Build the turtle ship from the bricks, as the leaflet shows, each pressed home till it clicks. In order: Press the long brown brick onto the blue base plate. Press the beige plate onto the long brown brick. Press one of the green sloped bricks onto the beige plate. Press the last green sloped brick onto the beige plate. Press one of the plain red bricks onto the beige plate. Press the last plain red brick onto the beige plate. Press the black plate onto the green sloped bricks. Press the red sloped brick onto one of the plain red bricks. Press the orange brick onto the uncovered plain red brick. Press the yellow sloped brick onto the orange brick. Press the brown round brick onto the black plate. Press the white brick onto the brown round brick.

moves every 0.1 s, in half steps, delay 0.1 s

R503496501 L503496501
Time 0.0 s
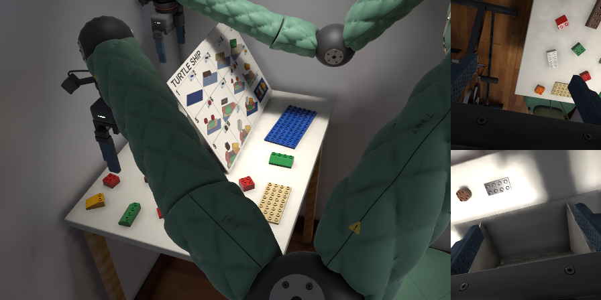C540 R453658553500600500538500592110e570648535 L449634413500600500538500592110e517599308

R505492490502500506500
R508486474504500513500
R516476451511500526500
R520462431516500537500
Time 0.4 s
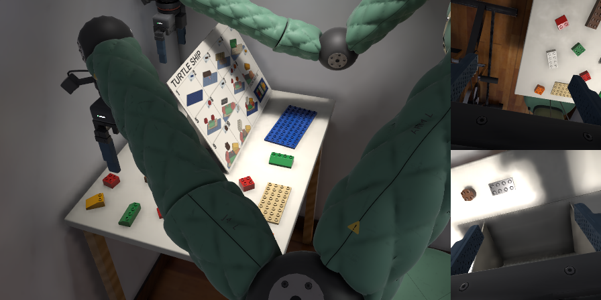C540 R454655547490599504538500592110e575652531 L449634413500600500538500592110e517599308

R522456419518500543500
R524452412519500544500
R520460426514500537500
R516470444510500530500
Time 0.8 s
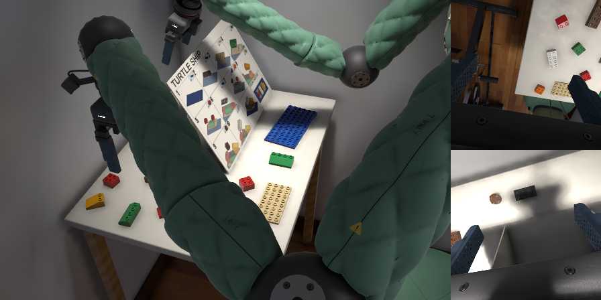C540 R458647532464592516538499592110e585660525 L449634413500600500538500592110e517599308

R509482470506500519500
hold
R502496499
hold
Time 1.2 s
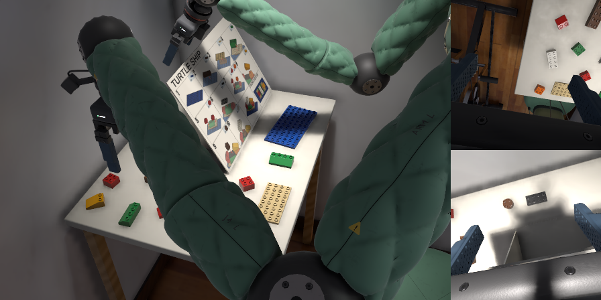C540 R459644526454587519539500592110e592664522 L449634413500600500538500592110e517599309

hold
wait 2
R505496503
R505496503
hold
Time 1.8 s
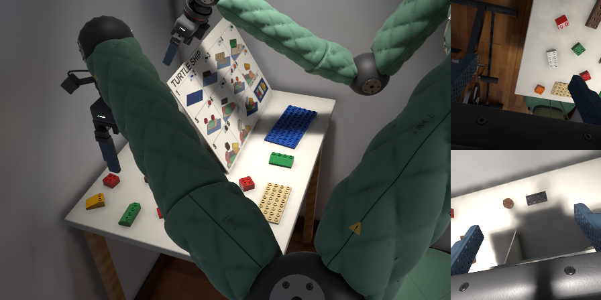C540 R460644526454587519538500592110e592664522 L449634413500600500538500592110e517599309

hold
R503492501 L504494501
R503482501e492482501 L504482501e496492508
R503468501e492466501 L503468501e496474508
R504454501e492454501 L503452501e496462508
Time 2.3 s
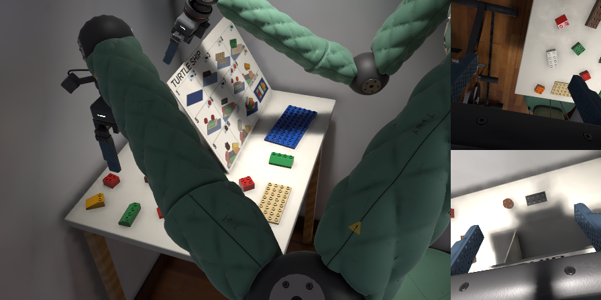C540 R460642526454587519538500592110e591661522 L449632413500600500538500592110e517596308

R504446501e487452500 L504444501e494462508
R503448501e485452499 L504446501e494464508
R502454499e489454497 L503454501e494466508
R502458499e491456499 L501458502e496466508
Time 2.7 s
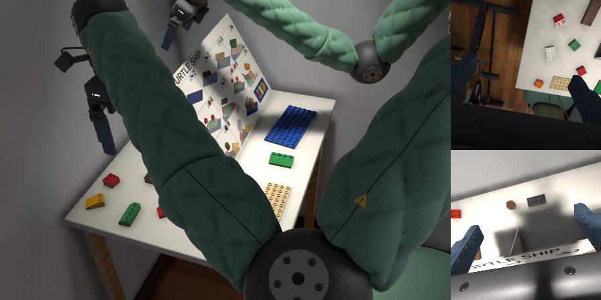C540 R460632526454587519538500592110e591654522 L449622413500600500538500592110e516589308

R503458501e492456501 L503458501e496466508
R503460503e494456500 L503458501e496466508
R503456501e491454499 L504456501e496464508
R503456501e491454499 L504456501e496464508
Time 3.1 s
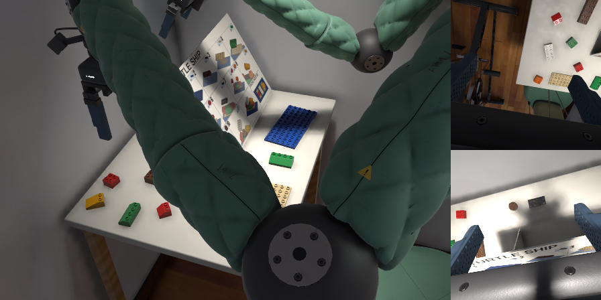C540 R460623526454587519538500592110e591643522 L449613413500600500538500592110e516578308

R504458501e491456499 L503458501e496466508
R504466501e496458499 L503466501e497468509
R503480501e497468499 L503478501e499478509
hold
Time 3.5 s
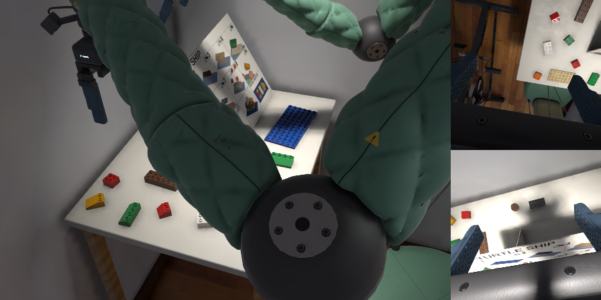C540 R460615526454587519538500592110e592635522 L449606413500600500538500592110e517571308

hold
hold
L503496501
hold
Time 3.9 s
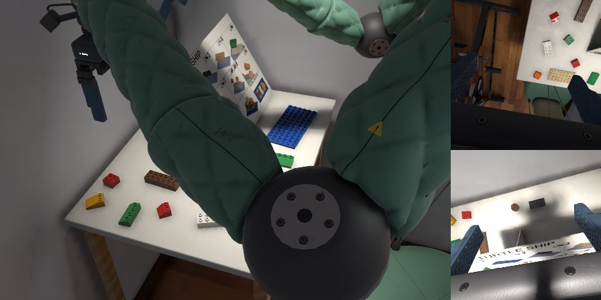C540 R460615526454587519538500592110e592635522 L449606413500600500538500592110e517571308

B501503495
B504509483
B508517466
B513525451
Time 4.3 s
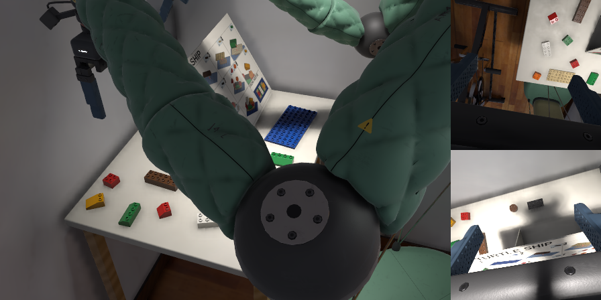C540 R461615531454587521542500591110e593635522 L447605418500600500541500591110e507571312

B516531440
B517535433
B518535431
B517533435
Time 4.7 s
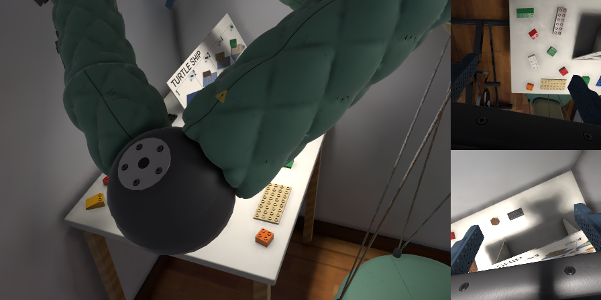C540 R467616553459587529558500582110e596635521 L432606445501600500557500582110e472571332

B515529444
B512523454
B507515471
B503507486
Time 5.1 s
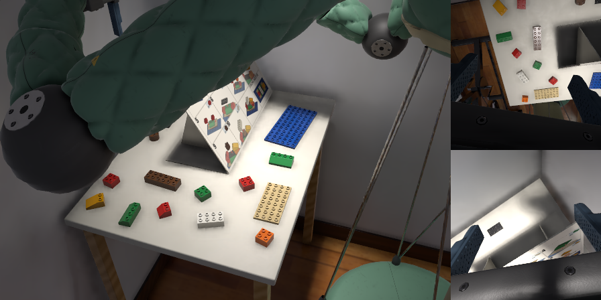C540 R477615572464587535569500572110e599636519 L426606470500600500569500572110e450571349

hold
hold
hold
hold
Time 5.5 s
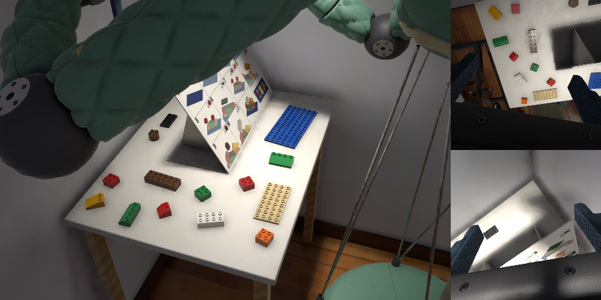C540 R479615573464587535570500571110e599635519 L426605472500600500570500571110e449571350

hold
hold
hold
hold
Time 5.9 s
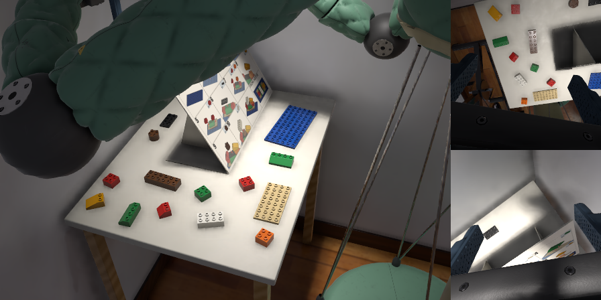C540 R478615573464587535570500571110e599635519 L425606472500600500570500571110e449571350

hold
R523506493497500499500 L510516499500498500500
R541516485497500497500 L514540498500496500500
R565528475496500495500 L520568496500492500500
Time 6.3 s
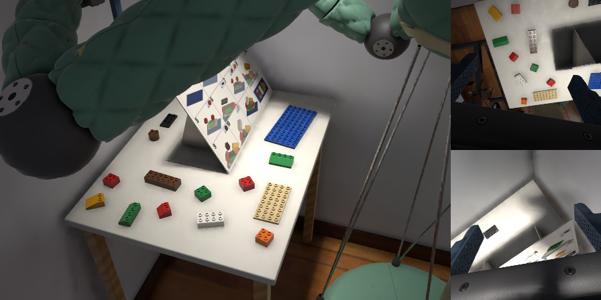C540 R481617572465587534570500571110e602637518 L427609472501600500569500572110e450572349

R584536467494500494500 L524588496500488500460
R595542463491500492500 L528600495501488502460
R598544460491500490500 L530604495501488502460
R599544462491500490500 L530604495500488500460
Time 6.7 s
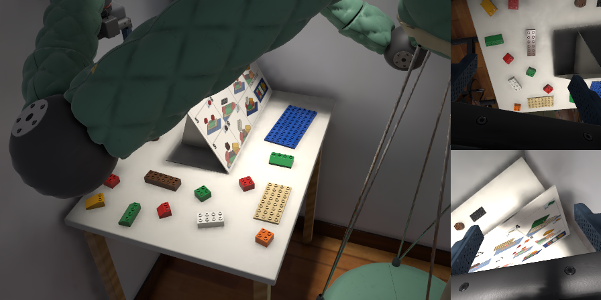C540 R496624566469590531570500571110e614642513 L431626471500600500564500577109e454577347

R599546462491500490500 L530606495500488500467
R599548462491500492500 L530606495501488502500
R600548459491500492500 L530606495501488502500
R601546461492500490500 L530606495500488500500
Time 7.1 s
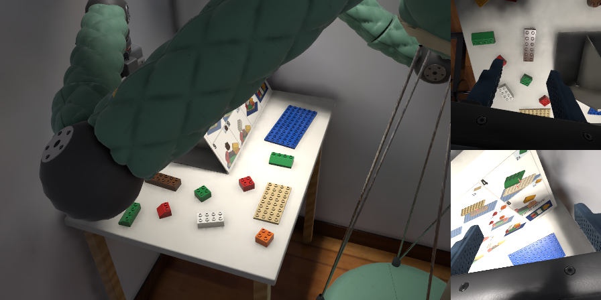C540 R517634557474593525570501571110e632648504 L436649470500600500557500582054e460586346

R601544461492500490500 L528606495500488500500
R601544461491500490500 L528606495501488502500
R598546460491500490500 L528604495501488502500e528542514
R596544460491500492500 L528600495500488500500
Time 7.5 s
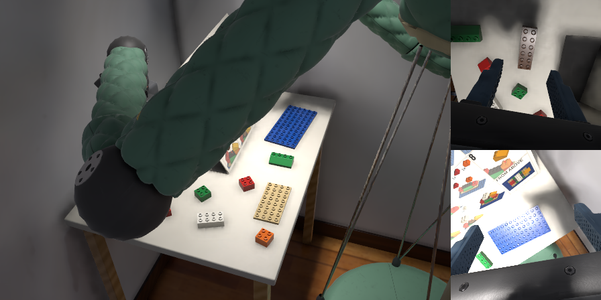C540 R538644548481596519570500571110e652650495 L442673469500600500549500587054e467596347

R599544462491500492500 L525596494500488500500
R599546462491502490500 L520578496
R598546460492502490500 L510552499501496502500
R596544460492500490500 L504524501
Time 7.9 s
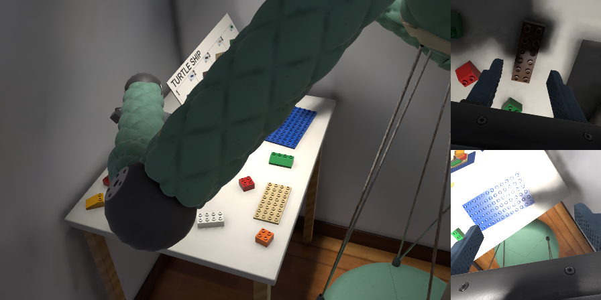C540 R559654540487598512570501571110e672649485 L447693468500600500543500591054e473604349

R599544462491500492500
R601546461491500492500
R600544459491500490500
R597544462492500490500
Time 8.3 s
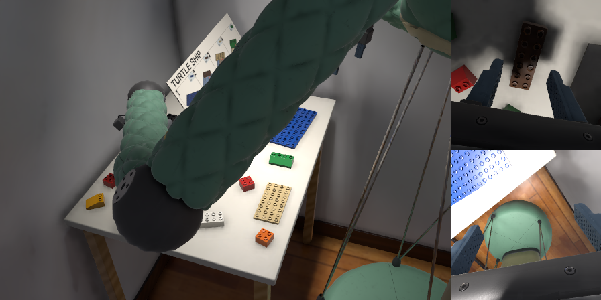C540 R582665530494600506570500571110e698641472 L447697468500600500542500591054e474605350

R591542462493500492500
R572532470494500494500
R551520481494500496500
R526510489
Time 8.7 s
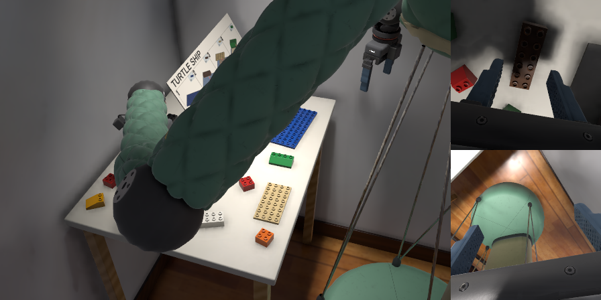C540 R599673523499600501570500571110e712634466 L447697468500600500542500591054e474605350

hold
R503498501
R503498501
hold
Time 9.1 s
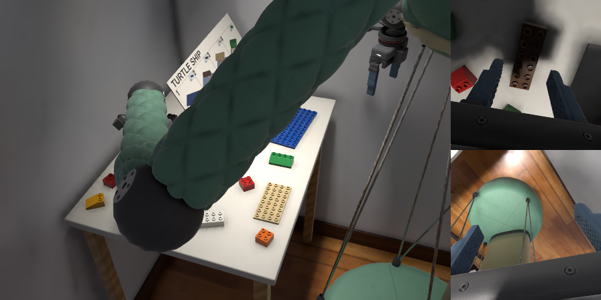C540 R601674522500600500571500571110e713634465 L447697468500600500542500591054e474606350

hold
L504494499
R502500499 L504494501
L504494501
hold
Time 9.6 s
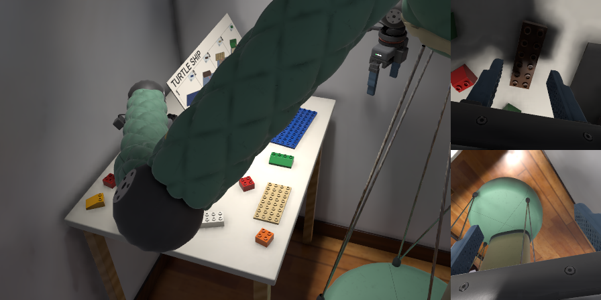C540 R601674522500600500571500571110e713634465 L448696468500600500542500591054e474605350

R503498501
hold
L502502499
L502512499
L500526500
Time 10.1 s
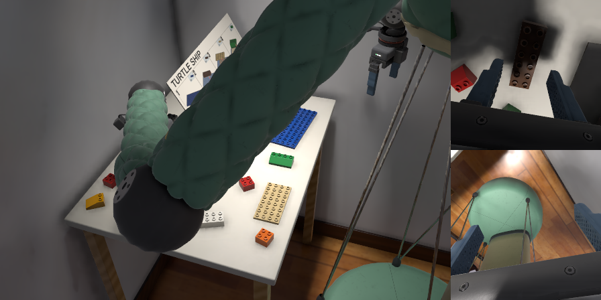C540 R601674522500600500570500571110e713634465 L448698468500600500542500591054e474606350

L500538500
L501542502
L503532501
L502520499500502500460
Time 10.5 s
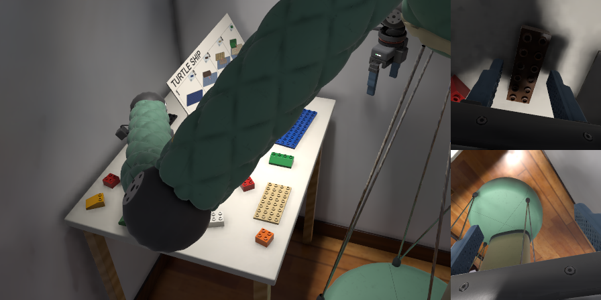C540 R601674522500600500570500571110e713634465 L447706468500600500542500591054e476609353

L502508499500502500460
L502500499500500500460
L502496499500500500465
hold
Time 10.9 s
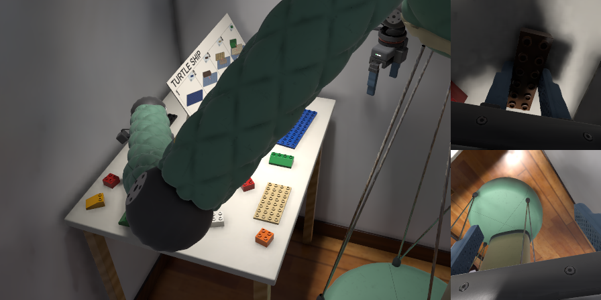C540 R601674522500600500570500571110e713634465 L447708468500600500543500591030e476610353

L503496501
L503490501
L503472501
L510450497500502500500
L528432489500508500500e483470474
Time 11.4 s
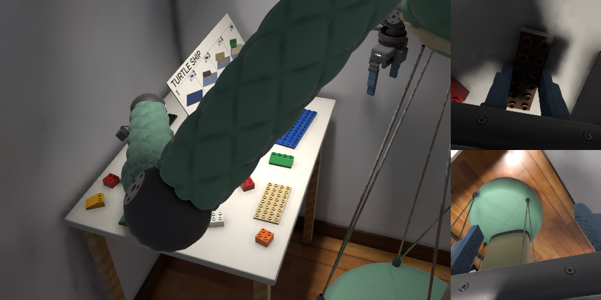C540 R601674522500600500570500571110e713634465 L448703468500600500543500590030e475608351

L552428479500518500500e483464461
L575444472500528500500e491468459
L594458465500534500500e497472457
L598462464500534500500
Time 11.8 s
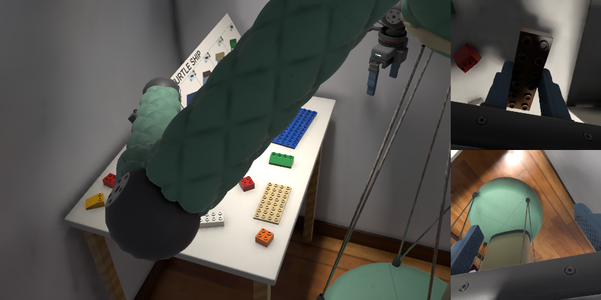C540 R601674522500600500570500571110e713634465 L460692463500600500556500583030e473602344

L597464469499534498500
L601466476499536498500
L605470487498540501500
L602474505500544500500
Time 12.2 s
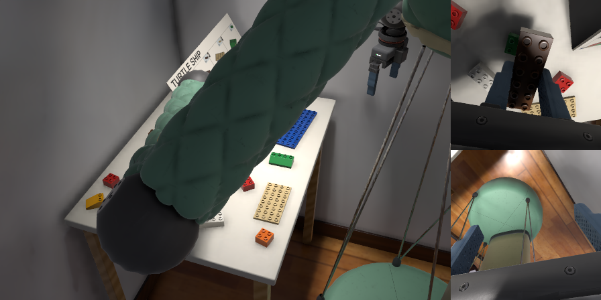C540 R601674522500600500571500571110e713634465 L484684457500600500579500562030e474597336

L603482526500546500500
L595490547499544498500
L586498565497542499500
L571504578500540500500
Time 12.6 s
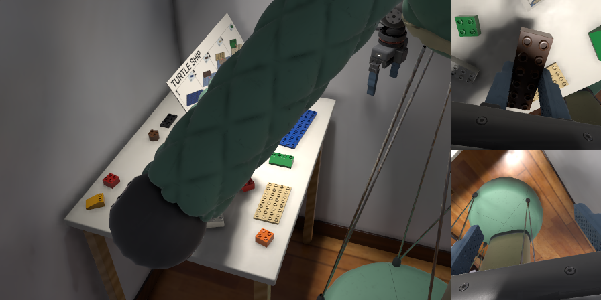C540 R601674522500600500570500571110e713634465 L504682465500600500595500532030e475605346

L566508586500538500500e506548595
L559510590500536500500e505544601
L557512591500536500500e508544603
L557514591500534500500e512540603
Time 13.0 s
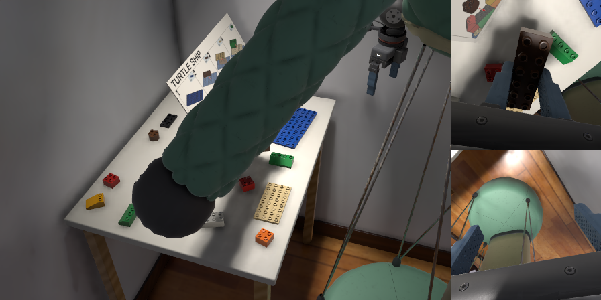C540 R601675522500600500570500571110e713634465 L516685485500600500600500505030e477615367

L557516591500534500500e513534605
R502498499 L554520590502534499500
L554528590502536499500
L553532586500536500500
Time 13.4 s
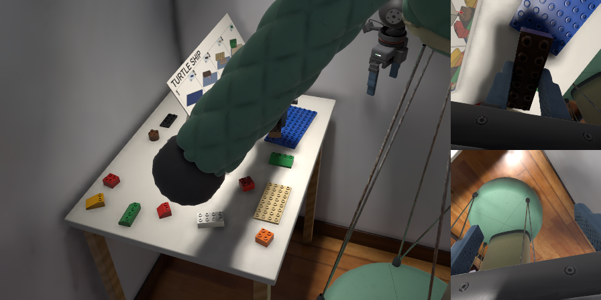C540 R601675522500600500570500571110e713634465 L528690504500600500598500479030e481622389

L552536582500534500500
L549540581503534501500
L543542568503528501500
L527540544500518500500
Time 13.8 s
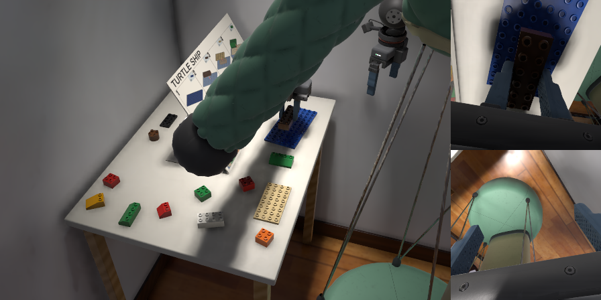C540 R601675522500600500570500571110e713634465 L538699521500600500590500456030e487626408

L512530517500508500500
L503514503502504499500
hold
hold
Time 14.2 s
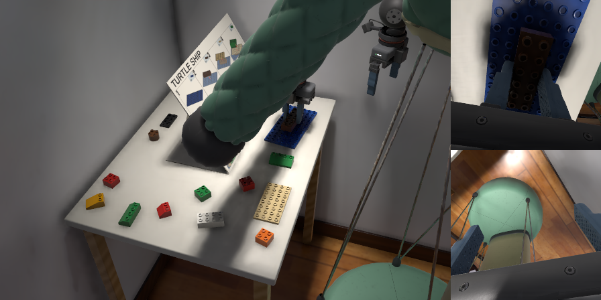C540 R601675522500600500570500571110e713634465 L540704524500600500588500452030e488626411

hold
hold
hold
L499498498
hold
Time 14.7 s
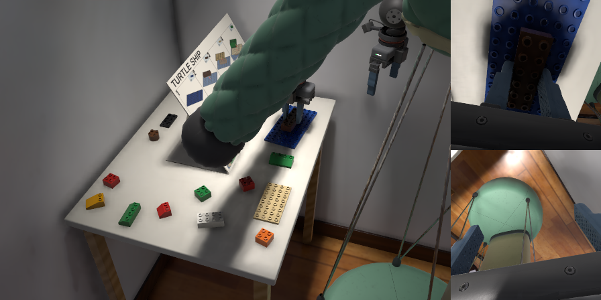C540 R601675523500600500571500571110e713634465 L540704524500600500588500452030e488626411

hold
L499504498
L500508500
L502506499
L502504499
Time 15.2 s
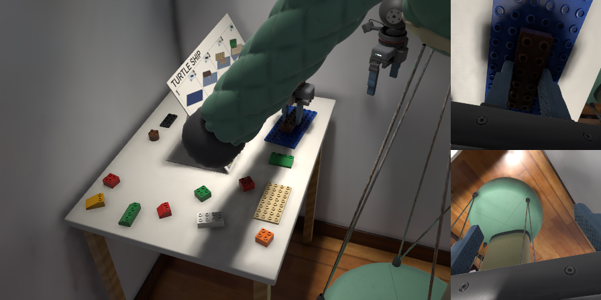C540 R601675522500600500570500571110e713634465 L540705524500600500588500452030e489627412

L499502498
L497500497
L499500496
L501502496
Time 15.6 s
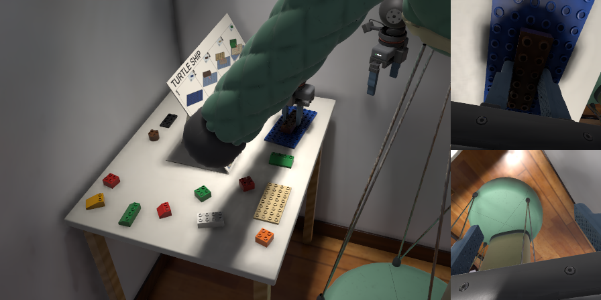C540 R601675522500600500570500571110e713634465 L540705524500600500588500452030e489627412

L503508497
L501518497
L501526497
L501534497
L501534497
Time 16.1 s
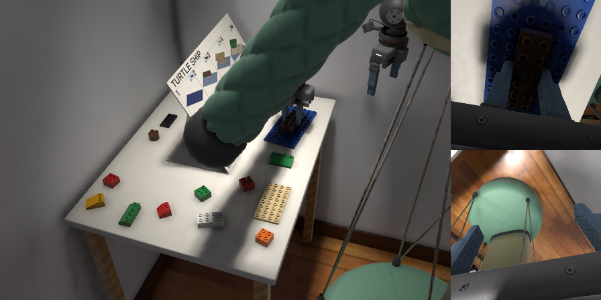C540 R602674522500600500570500571110e712634465 L540706524500600500588500452030e490627412

hold
hold
hold
L501516497
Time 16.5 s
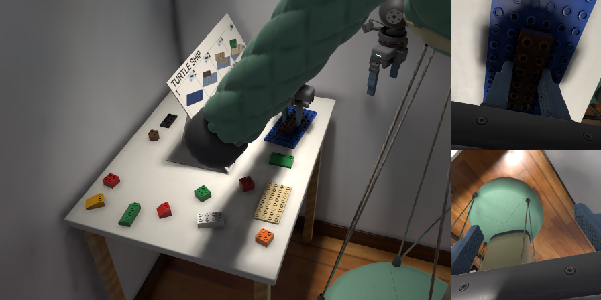C540 R601675522500600500570500571110e712634465 L540706524500600500588500452030e490627412

L501504497
L501500497
L501498497500498500515
hold
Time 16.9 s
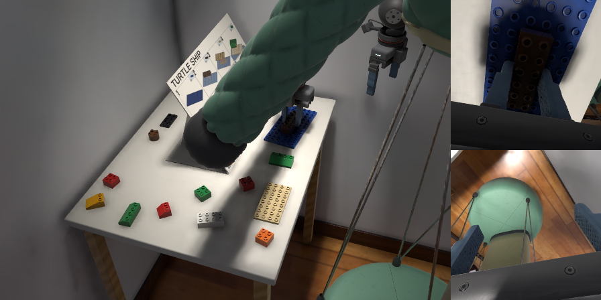C540 R601675523500600500571500571110e713634465 L539706524500600500588500452030e489627412

L501498497500500500500
L501498497
L501494497e494494506
L501478497
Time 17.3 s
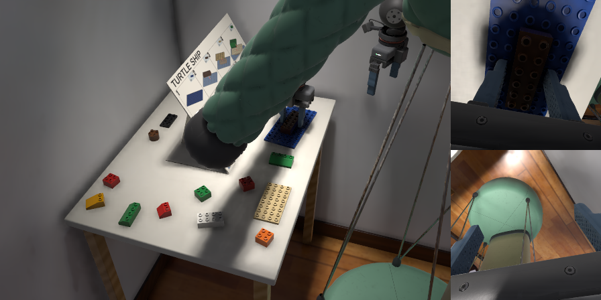C540 R602674522500600500571500571110e713634465 L540706524500600500588500452045e489627412

L498462492500500500540
L491454465500498500500
L483452436
L477468409500496500500
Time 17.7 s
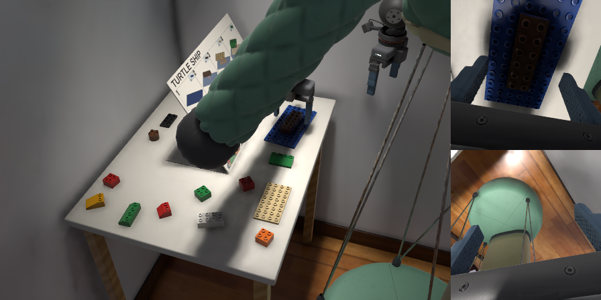C540 R601675523500600500570500571110e713634465 L538697517500600500588500453085e484624405

L473488397500494500500
L473496391500494500500
L473496391500496500500
L474496393500496500500
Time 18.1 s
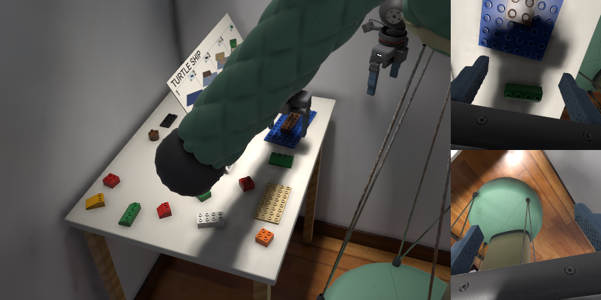C540 R601674522500600500571500571110e713634465 L532695495500600500590500457085e479620383

L472494395500494500500e474460406
L474494395500494500500
L474494395498496501500
L474496393498496501500
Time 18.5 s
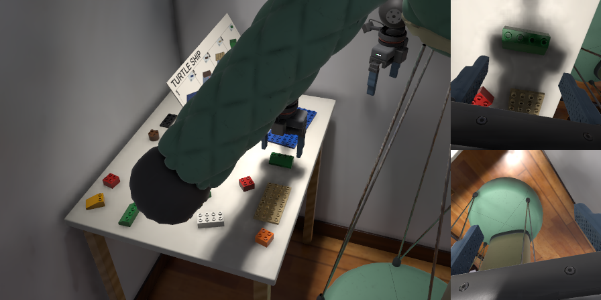C540 R601674522500600500570500571110e713634465 L526695472500600500592500460085e474610362

L474494395500494500500
L476494399500494500500
L475498403500496500500
L485510433500498500500
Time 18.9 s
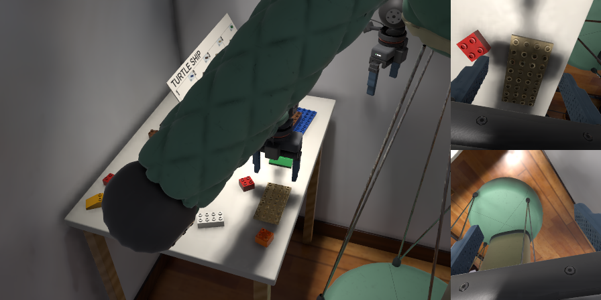C540 R601674522500600500571500571110e713634465 L520694450500600501593500464085e471598342

L493520465
L498514486
L501504496498498501500
hold
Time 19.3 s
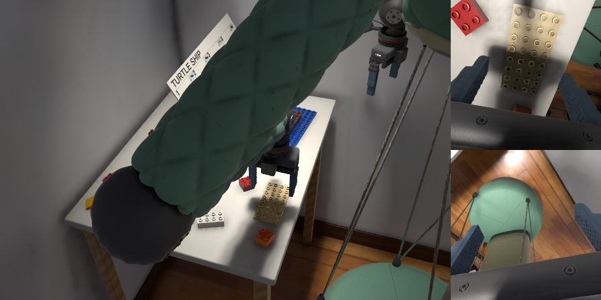C540 R601674522500600500571500571110e712634465 L519697445500600500593500464085e471596339

L502498499500500500500
L502498499
L502500499
L504510501
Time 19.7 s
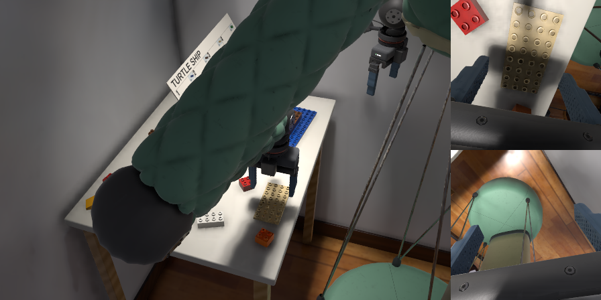C540 R601674522500600500570500571110e713634465 L519697445500600500593500464085e471596339

L504524501
L504538501
L504546501500498500500e506516513
L504542499
